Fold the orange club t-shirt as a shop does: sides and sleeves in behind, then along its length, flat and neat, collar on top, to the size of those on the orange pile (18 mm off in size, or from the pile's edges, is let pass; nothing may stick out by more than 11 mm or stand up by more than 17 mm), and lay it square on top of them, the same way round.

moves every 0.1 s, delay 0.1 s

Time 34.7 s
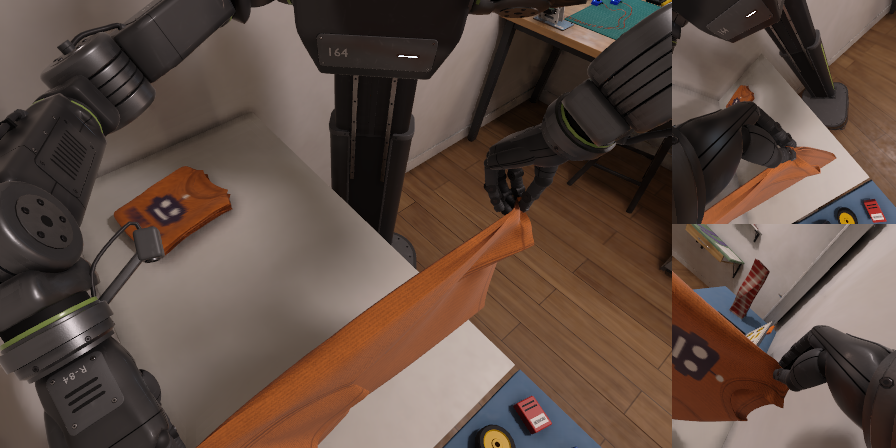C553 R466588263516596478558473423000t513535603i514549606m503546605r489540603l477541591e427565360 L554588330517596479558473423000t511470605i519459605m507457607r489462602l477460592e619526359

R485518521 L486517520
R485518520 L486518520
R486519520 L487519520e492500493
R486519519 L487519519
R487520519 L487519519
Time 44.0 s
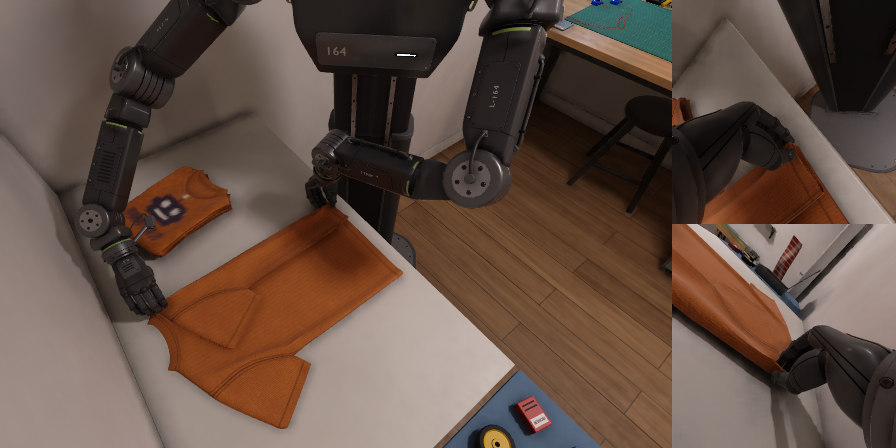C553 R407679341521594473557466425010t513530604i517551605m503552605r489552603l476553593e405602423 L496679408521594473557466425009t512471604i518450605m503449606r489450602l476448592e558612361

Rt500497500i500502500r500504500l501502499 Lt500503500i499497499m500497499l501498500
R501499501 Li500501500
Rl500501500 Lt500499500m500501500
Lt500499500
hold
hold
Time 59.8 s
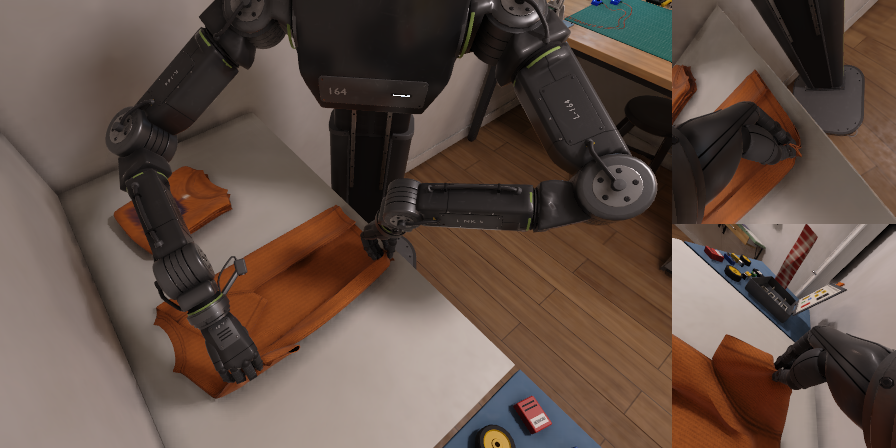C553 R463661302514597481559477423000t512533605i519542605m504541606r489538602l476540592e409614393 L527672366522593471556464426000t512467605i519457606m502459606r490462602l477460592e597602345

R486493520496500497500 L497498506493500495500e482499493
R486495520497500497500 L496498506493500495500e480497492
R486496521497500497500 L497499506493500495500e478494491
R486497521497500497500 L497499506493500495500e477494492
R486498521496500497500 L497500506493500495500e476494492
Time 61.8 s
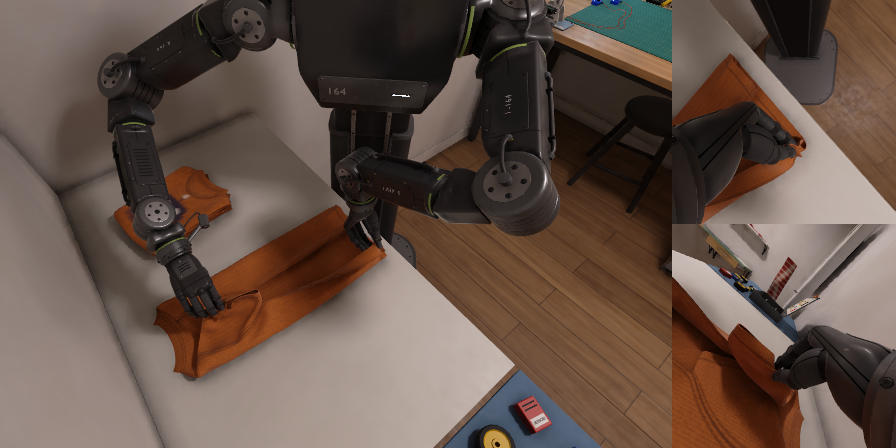C553 R441667332526590466554457428000t512533605i519542606m504541606r489538602l476540592e397607427 L522674372544569443542428445000t512467605i519457606m502459606r490462602l477460592e560595338

R492515512498500499500 L499504504496500497500
R495512509 L499504503
R496509507 L500503503498500498500
hold
hold
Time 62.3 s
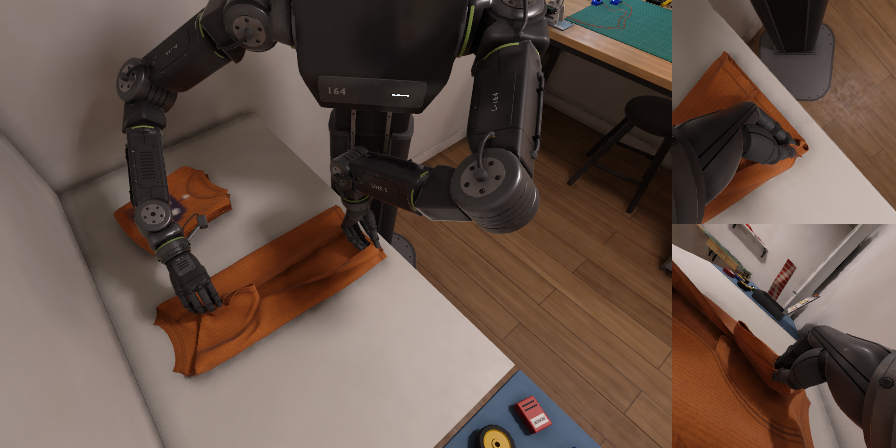C553 R438673336528589464554454429000t512533605i519542606m504541606r489538602l476540592e401613433 L521675373547564439539424449000t512467605i519457606m502459606r490462602l477460592e554595339

L501500501499500500500
hold
hold
hold
hold
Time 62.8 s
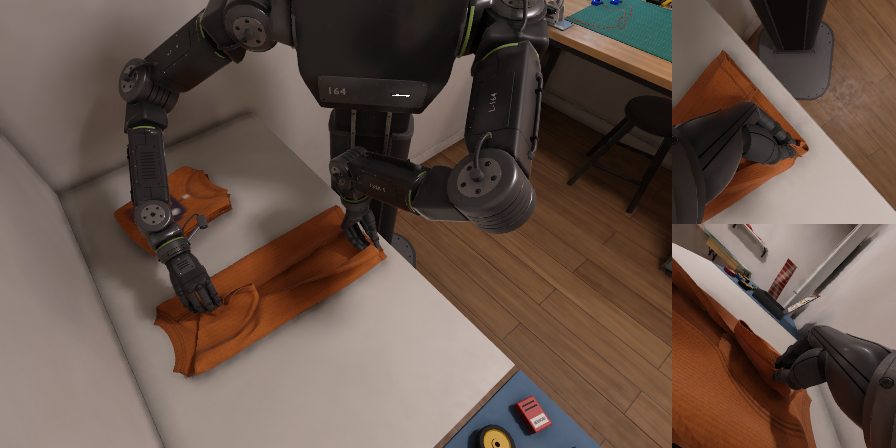C553 R437673337528589464554454429000t512533605i519542606m504541606r489538602l476540592e401614434 L521675373547564439538423449000t512467605i519457606m502459606r490462602l477460592e553596340

hold
R502499500
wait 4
R501500501 L501500501
R501501501 L500501502
R501504501 L499501504
R501505501 L498502506e498507503
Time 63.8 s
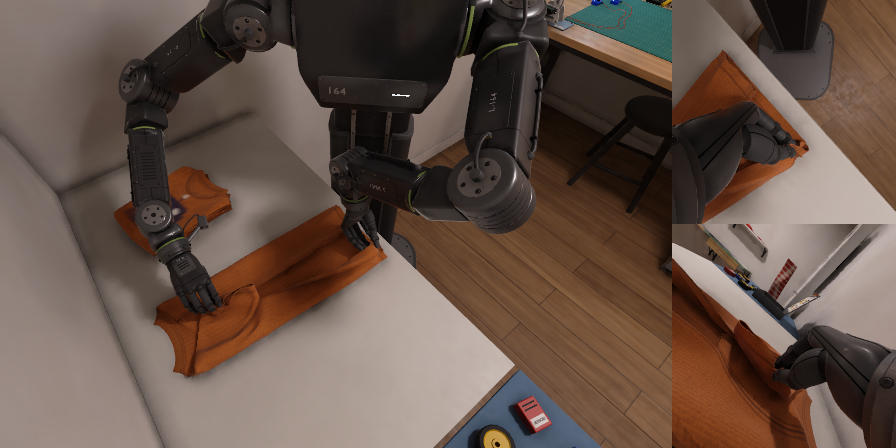C553 R438674336528589464554454429000t512533605i519542606m504541606r489538602l476540592e401614434 L521676374547564439538423449000t512467605i519457606m502459606r490462602l477460592e552596340

R501506500 L497502507
R502506500 L496502507
R502506501 L497502506
R501504501
R501502501 L499501503
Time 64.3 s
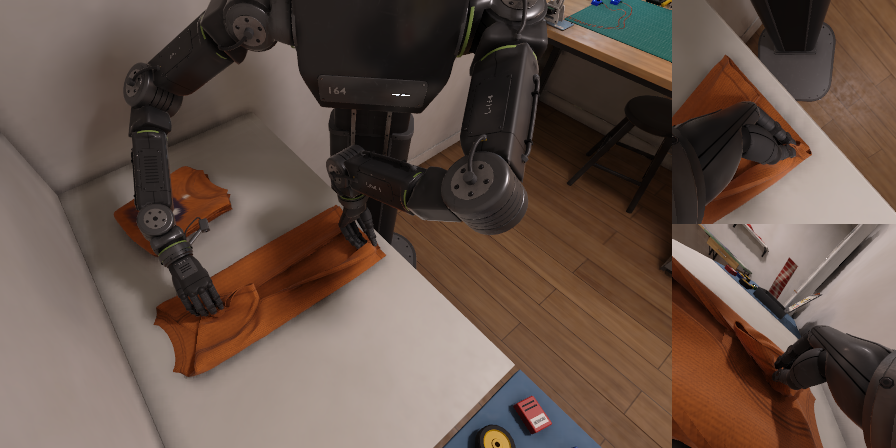C553 R438676336528589464554454429000t512533605i519542606m504541606r489538602l476540592e403616433 L519676376547563439538423449000t512467605i519457606m502459606r490462602l477460592e551598341

hold
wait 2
Rt504527486 Lt504472486i497517492
Rt502519491i498492496m500496496r500505500l499504501 Lt503480491i498510496m502504497r499495500l498496501
Rt501502498i499506501m500507499r500511500l499511501 Lt501498497i499495500m500493498r500490501l498490501
Rt500490500i499512501m500514500r500516500l499516501 Lt500510499i499488500m501487499r499484500l499481501
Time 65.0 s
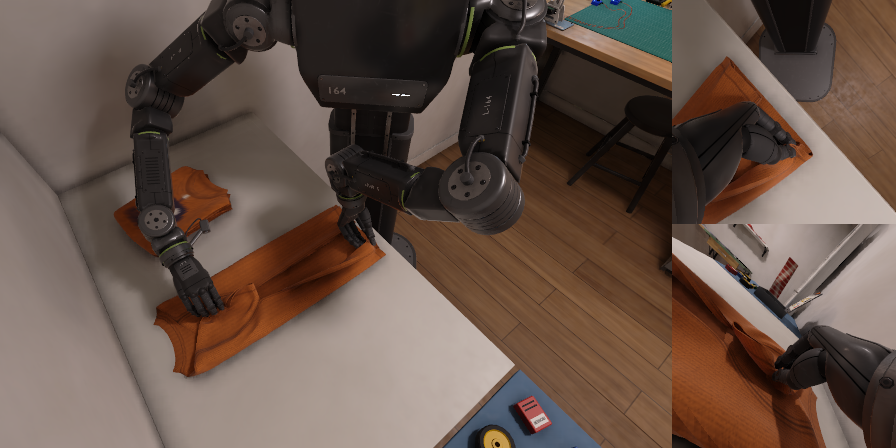C553 R438677336528589464554454429000t512534605i519542606m503541606r489539602l476540592e403616433 L519677376547564439538423449000t512467605i518457606m502459606r489461602l477459592e551599341

Rt500487500i499513499m500512499r500511500l501514499 Lt500513500i499487500r500489500l500487500
Rt500487501i499511499m500511500r500507500l501509499 Lt500513501i500488499m501489500r501494499
Rt500494500i499505499m500505499r500505500l501504499 Lt500506500i500495499m500495500r501495500l501497499
Rt500499500i500501500m500502500 Lt500501500i500499499l501498499
Li500501500r500497500
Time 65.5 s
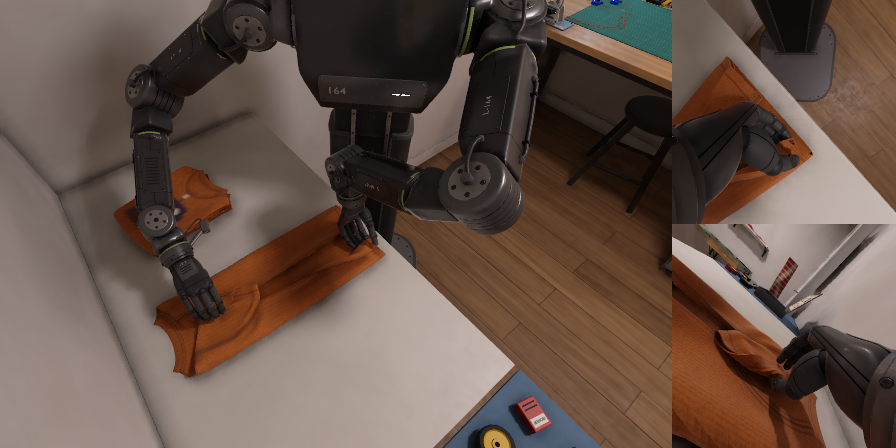C553 R438677336528589464554454429023t513522604i518557605m503557605r489555602l476558592e403616433 L519677376547564439538423449023t512479604i518442605m503444605r490446602l476443592e551599341

hold
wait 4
R499499502 L500499502
R498498504 L498499505e493498501
R495496507 L496497508e488496502
R494493510 L494495510e485494502
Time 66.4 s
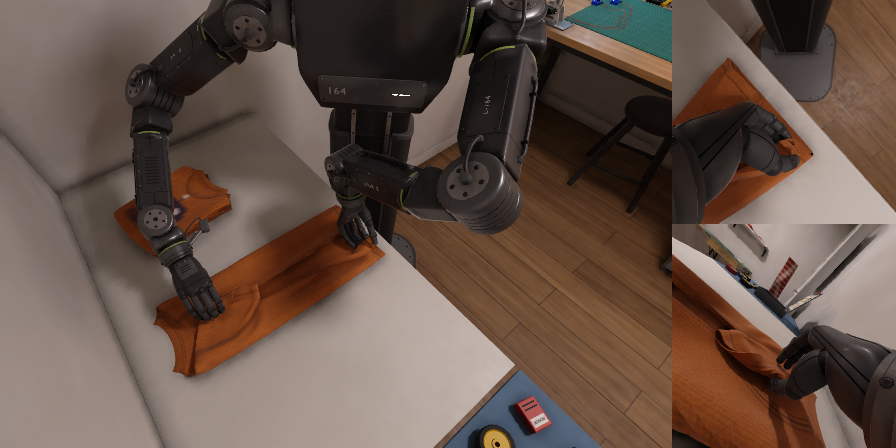C553 R437677337528589464554454429022t513522604i518557605m503557605r489557602l476558592e403616434 L518677377547564439539423449022t512478604i517443605m503443605r490443602l477441592e550598341

R492490511 L493492512e484492502
R493487512 L492489512501500501500e486492502
R494484512503500502500 L493485511505500504500e500495499
R495482511505500504500 L494483510508500506500e515500495
R497480509506500505500 L496481508510500508500e525502493
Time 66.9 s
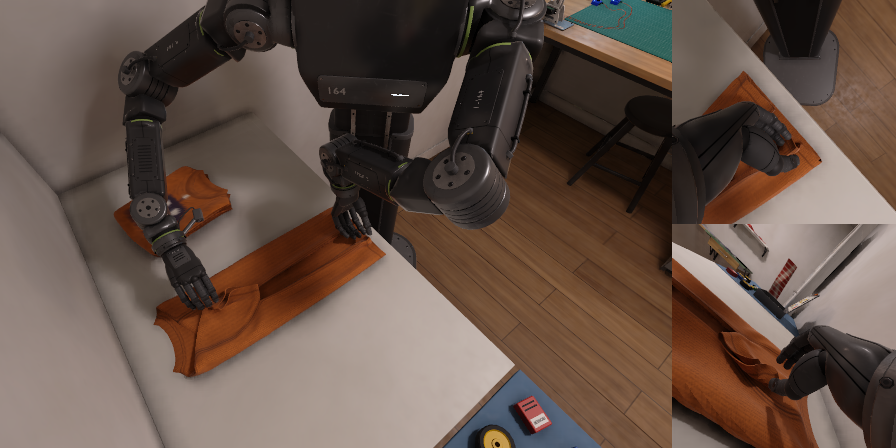C553 R434672341527590465554456428022t512522604i518557605m503557605r489557602l476558592e400612437 L515673381546566440540425447022t512478604i517443605m503443605r490443602l477441592e545596342

R499480508507499505500 L497480506510500508500e522495492
R499478507506499504500 L497480505509500507500e513483491
R499478507506500504500 L497480505509500507500e507474491
R499480506505500504500 L498481504508500506500e506475493
R500482505504500503500 L498482504507500505500e509482494
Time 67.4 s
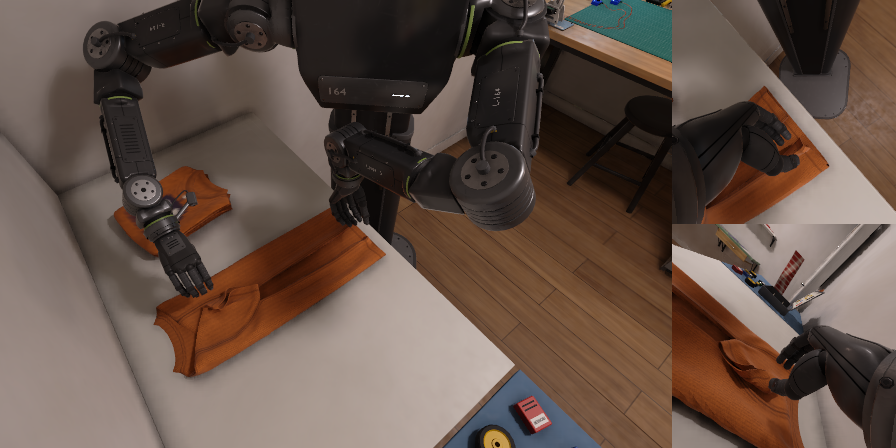C553 R433664344521594473557466425022t512522604i518557605m503557605r489557602l476558592e393596434 L513665384538578450547437438022t512478604i517443605m503443605r490443602l477441592e552592339

R500485505503500503500 L500486503505500504500
R501488504 L500489502
L500494502502500502500
hold
L501499501
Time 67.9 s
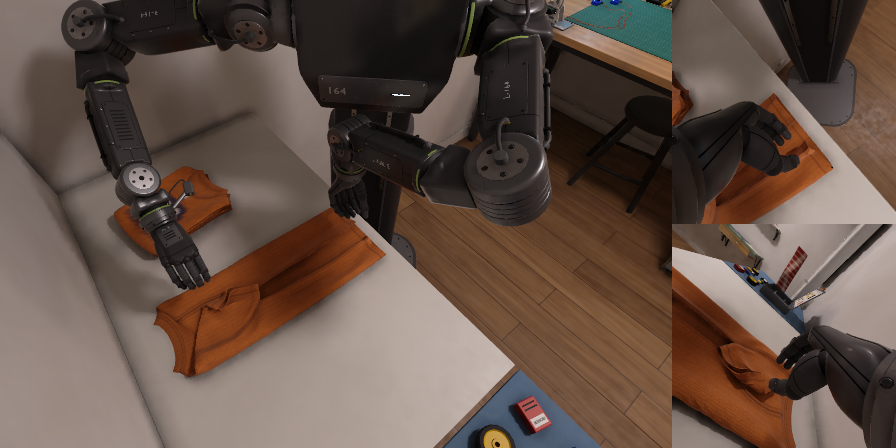C553 R433660346518595476558470424022t512522604i518557605m503557605r489557602l476558592e390585432 L512661385534582455550443434022t512478604i517443605m503443605r490443602l477441592e555587337

hold
hold
R503500500502500501500t500494500i500506500m500506500r500506500l500506500
R505501498504499503500t500488500i500511500m500511500r500510500l501511500
R507503494507499505500t500485500i500514500m500514500r500513500l501513500
R509505491509500507500r500510500l501508500
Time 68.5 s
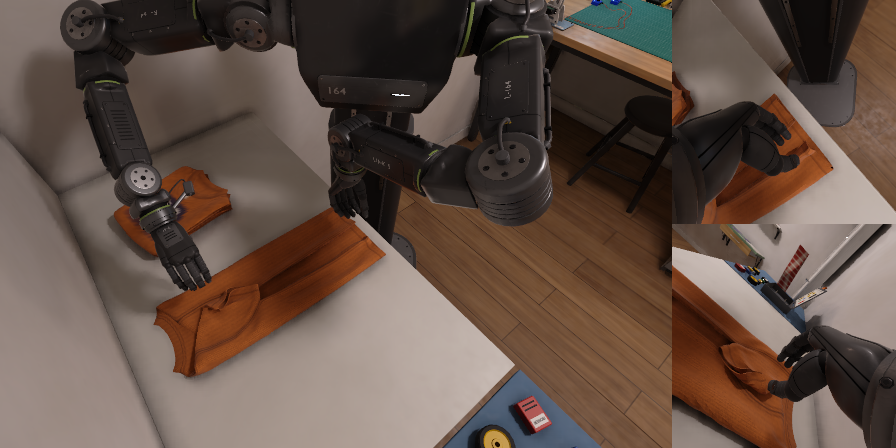C553 R433660346517596478558472424033t512517604i518562605m503562605r489563602l476564592e390585431 L512661385534583455550444434022t512478604i517443605m503443605r490443602l477441592e555587337

R511507489511500509500
R512508487513501511500l500503500
R511509487514501512500
R510509487514501513500e510531476
R509509489514501512500
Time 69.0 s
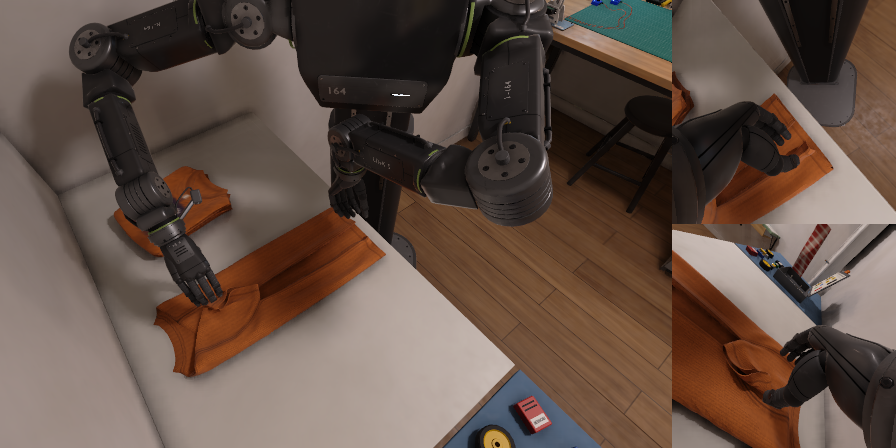C553 R437663342507600494561491421053t512506604i518572605m503572605r489572602l477575592e392594425 L512661385534583455550443434022t512478604i517443605m503443605r490443602l477441592e555587337

R509509490514501512500l500501500
R509513491513500511500
R508516492512500511500
R507518494511500509500
R506518496510500508500
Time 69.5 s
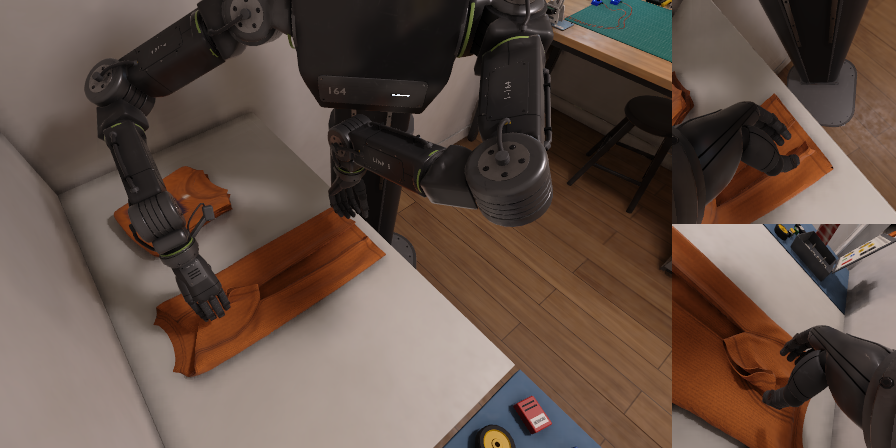C553 R439668338491599513560516421053t512506604i518572605m503572605r489572602l477575592e397605415 L512661385534583455550443434022t512478604i517443605m503443605r490443602l477441592e555587337

R505516497507500506500
R504512499505500505500
R502507499
hold
R501501501
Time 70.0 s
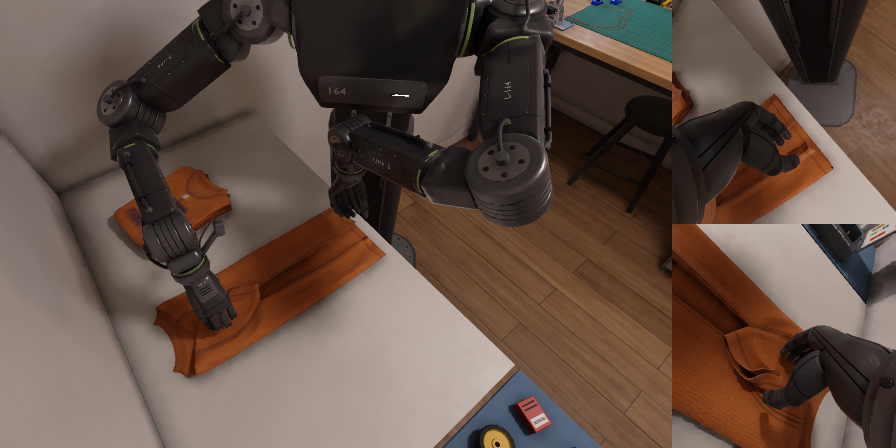C553 R440675337483596523558529424053t512506604i518572605m503572605r489572602l477575592e401611409 L512661385534583455550444434022t512478604i517443605m503443605r490443602l477441592e555587337

hold
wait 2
R500499502
R499500503
R497500506
R496500508
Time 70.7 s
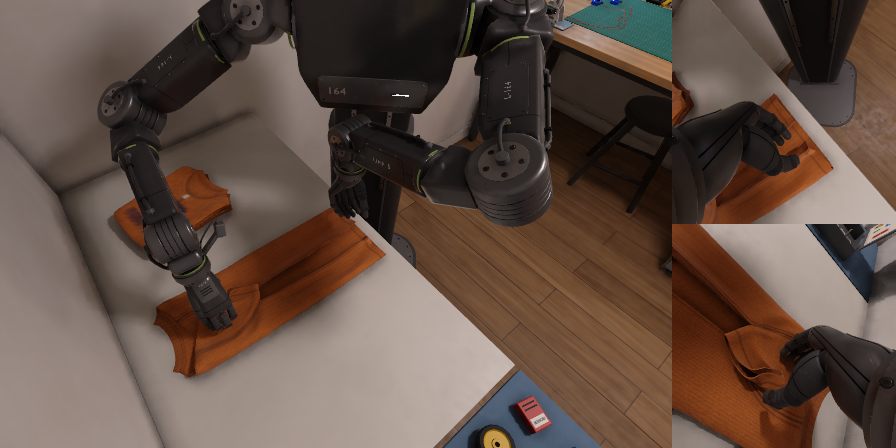C553 R440675337483596523558529424053t512506604i518572605m503572605r489572602l477575592e401611409 L512661385534583455550444434022t512478604i517443605m503443605r490443602l477441592e555587337

R494500510
R493500511
R492500512
R492500512
R492499512
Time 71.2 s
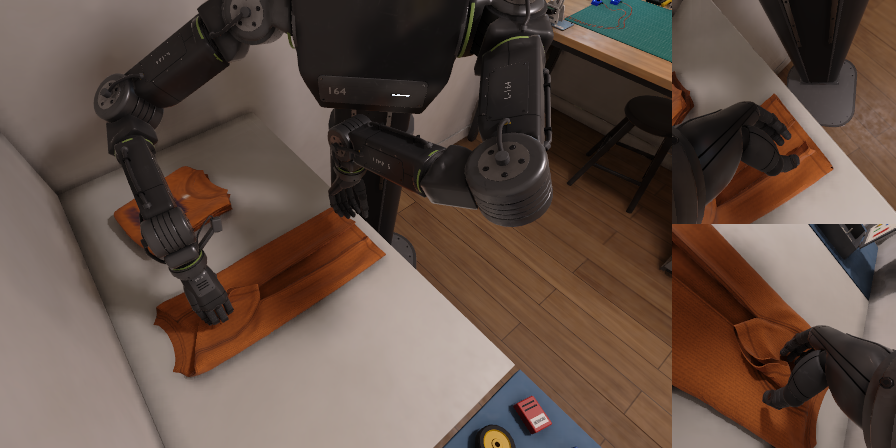C553 R438675341483596523558529424053t512506604i518572605m503572605r489572602l477575592e399609412 L512661385534583455550444434022t512478604i517443605m503443605r490443602l477441592e555587337

R492499512
R492499512
R492499512
R492499512
R492499512
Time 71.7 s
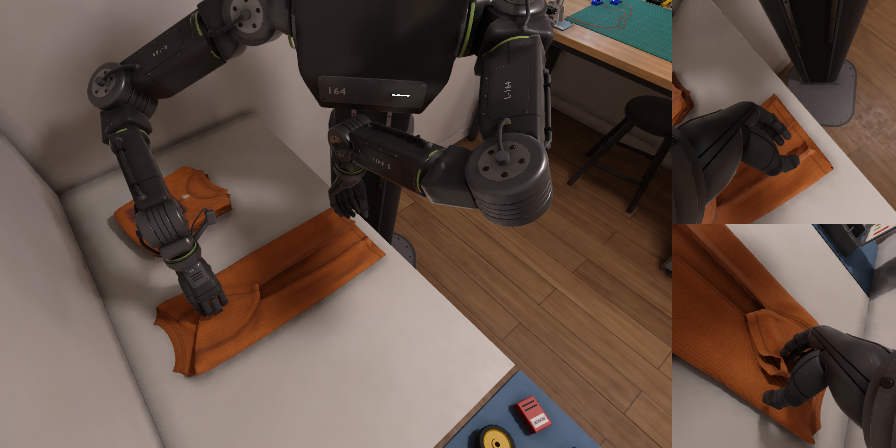C553 R434675345483596523558529424053t512506604i518572605m503572605r489572602l477575592e397605416 L512661385534583455550444434022t512478604i517443605m503443605r490443602l477441592e555587337

R491499512
R491498512
R492498512
R492498512
R492498512
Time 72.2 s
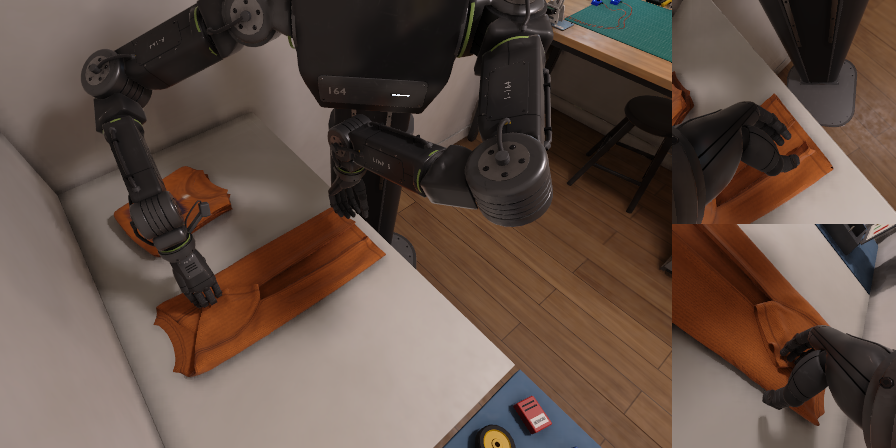C553 R430675350483596523558529424053t512506604i518572605m503572605r489572602l477575592e394601420 L512661385534583455550444434022t512478604i517443605m503443605r490443602l477441592e555587337

R491498512
R491498512
R492496512
R493494511
R494492510499500499500
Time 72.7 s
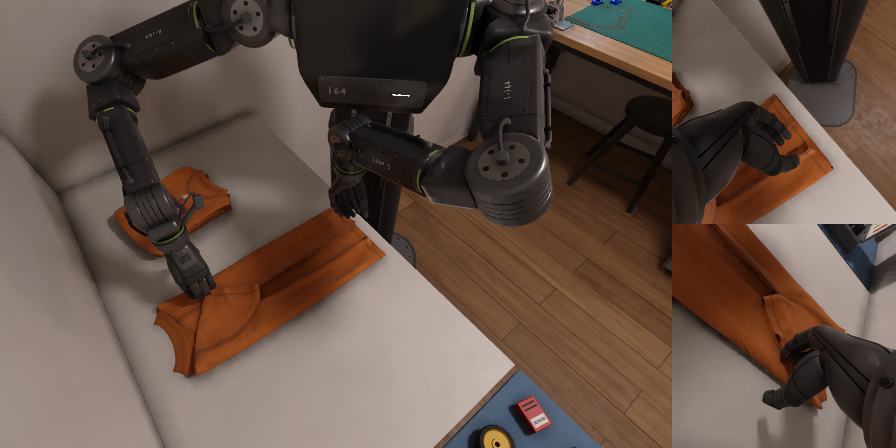C553 R427675354483596523558529424053t512506604i518572605m503572605r489572602l477575592e392596423 L512661385534583455550444434022t512478604i517443605m503443605r490443602l477441592e555587337

R495489508497500498500
R497487506497500497500
R498485505497500497500
R499485504497500498500
R499485503497500498500
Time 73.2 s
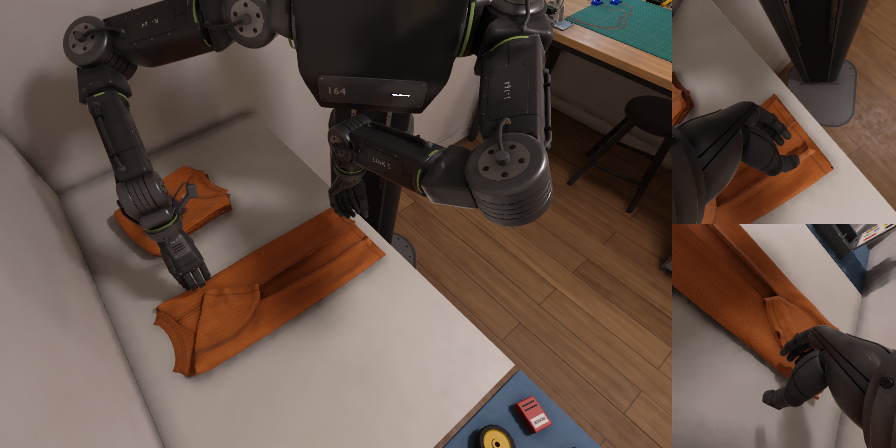C553 R425671357485597520558525423053t512506604i518572605m503572605r489572602l477575592e391589426 L512661385534583455550444434022t512478604i517443605m503443605r490443602l477441592e555587337

R500485502
R500486502498500498500
R500487502
R500489501498500499500
R501492501
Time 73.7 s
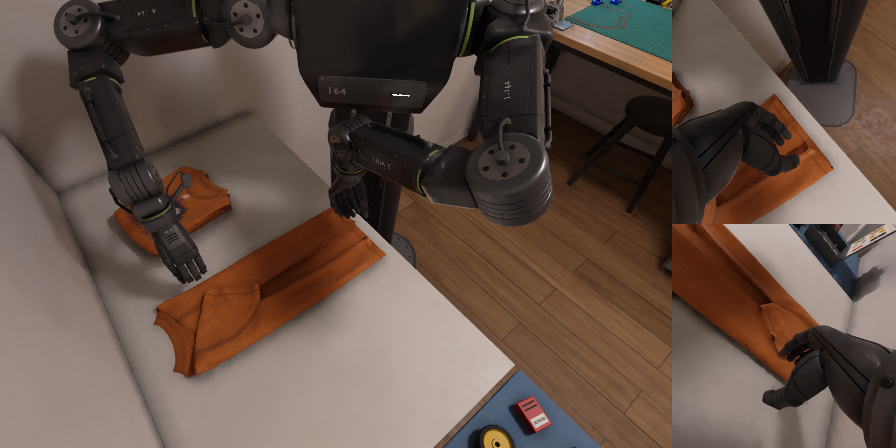C553 R424665358487598517559521422053t512506604i518572605m503572605r489572602l477575592e390583428 L512661385534583455550444434022t512478604i517443605m503443605r490443602l477441592e555587337

R501495501
hold
hold
hold
R504498499500501499500 L501497499500498501500
R506497497499502499500 L500494497501496502500
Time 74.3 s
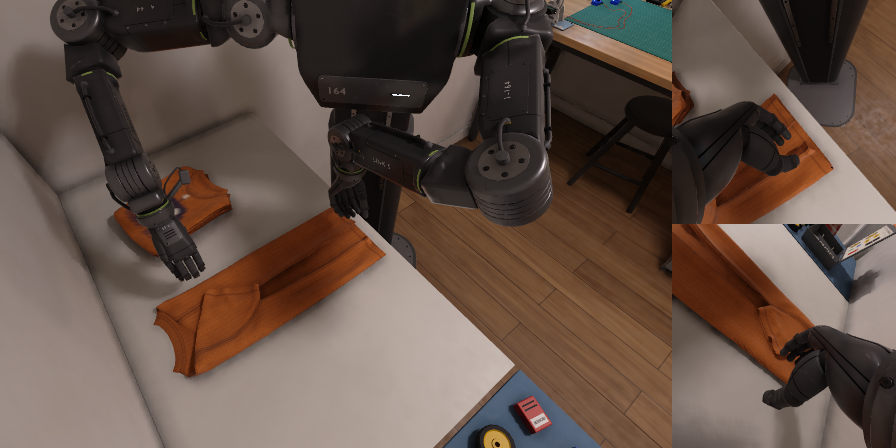C553 R424663358488598516559520422053t512506604i518572605m503572605r489572602l477575592e389581428 L512661385534583455550444434022t512478604i517443605m503443605r490443602l477441592e555587337

R511496493499503499500 L500490494502493504500
R515495491498504499500 L500487492503490506500
R519493488497505499500 L500484489504487508500
R521492486497507499500 L499481487504485509500
R523492485497507499500 L499479486504484510500
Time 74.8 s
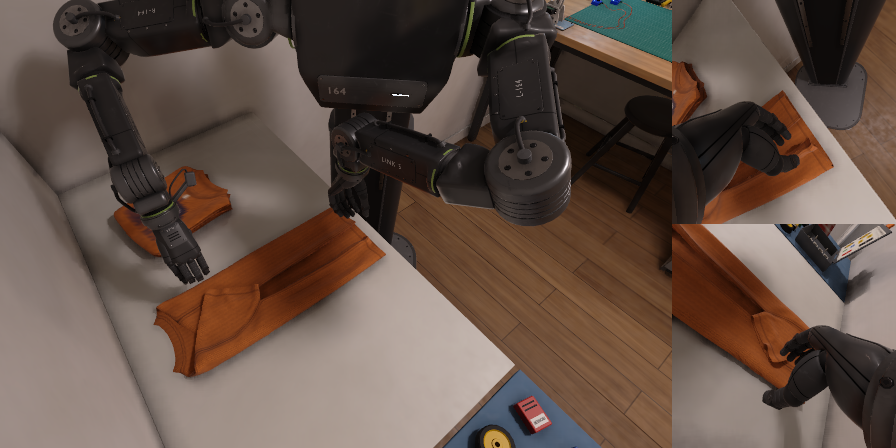C553 R428662355490598515556518419053t512506604i518572605m503572605r489572602l477575592e390584427 L512657382534586461559449438022t512478604i517443605m503443605r490443602l477441592e562585336

R524491485497507499500 L499479486504484510500
R524491484496507499500 L499479486504484510500
R524491484496507498500 L499479486504484510500
R524492484496508498500 L499479486504483510500
R524492485496508498500 L499479485505483510500
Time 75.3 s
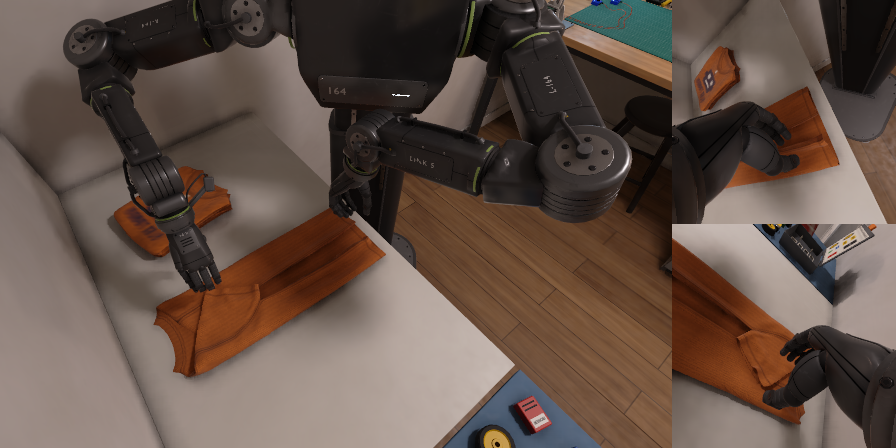C553 R437659348493599511548513413053t512506604i518572605m503572605r489572602l477575592e391591424 L511649377529592474578461451022t512478604i517443605m503443605r490443602l477441592e575583335

R524491485497508499500 L499479486505483510500
R524491485497507499500 L500479485504484510500
R524491484497507499500 L500479486504484510500
R524492484496507498500 L500479486504484510500
R524492485496507498500 L499479486505483510500
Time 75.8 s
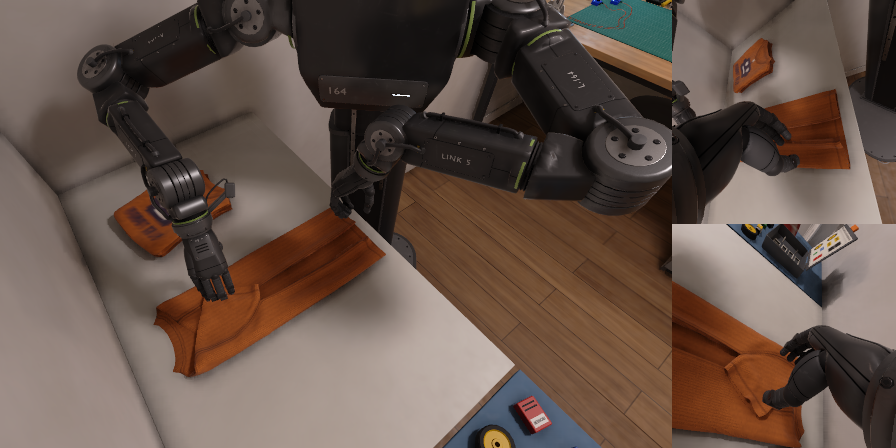C553 R446656341496600508539509408053t512506604i518572605m503572605r489572602l477575592e394601419 L510641371521597486592476469022t512478604i517443605m503443605r490443602l477441592e588581337

R524492485496507499500 L500479486505483510500
R524491485496507499500 L500479486504484510500
R524492485497507499500 L500479487504484510500
R522492486497507498500 L500481488504485509500
R520493487497506499500 L500483489504486508500
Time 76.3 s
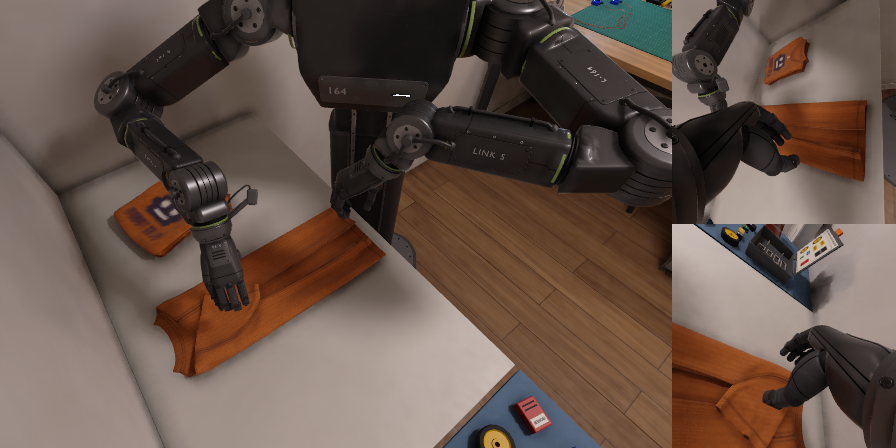C553 R455653335499600503530504405053t512506604i518572605m503572605r489572602l477575592e400610412 L509632366509599495599490490022t512478604i517443605m503443605r490443602l477441592e598581340

R516494490497505499500 L500486491503489507500
R512495493498504499500 L500490493502492505500
R507497496 L500494496501495503500
L500497499
R502499500
